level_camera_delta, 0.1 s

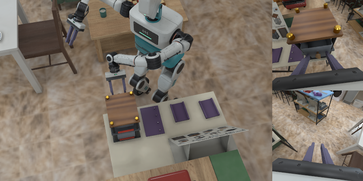R -501 1496 1301, -45 77 -45, -71 0 71, 28. L -159 1639 958, 13 77 -63, -98 0 -19, 70. Base. Camera 1819, -3 85 52, 100 3 0

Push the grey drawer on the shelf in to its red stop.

L504500483500500500501 B500500500
